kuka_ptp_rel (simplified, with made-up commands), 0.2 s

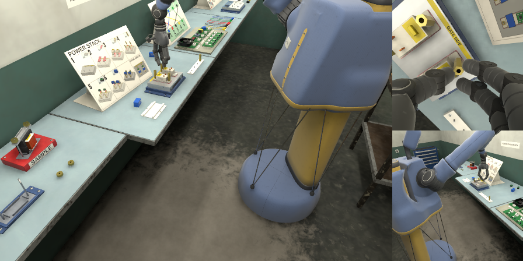R joints 130 28 -137 105 -56 27 -135, 768 -206 928, -1 0 -100, 44 -90 0, 5, tips 0 -15 177, 15 16 178, -15 9 178. Torso joints 561. Base. Camera 751 1184 1579, -10 -77 -63, -99 11 3

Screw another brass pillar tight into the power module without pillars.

PTP_REL {A1 -0.58, A2 0.59, A3 0.94, A4 -0.04, A5 -0.75, A6 -0.26, A7 5.89}
GRIP(0.3)
SET_thumb({thumb_x 0.0, thumb_y 12.2, thumb_z -5.1})
SET_index({index_x 0.0, index_y -9.0, index_z -2.9})
SET_middle({middle_x 0.0, middle_y -5.6, middle_z -3.1})
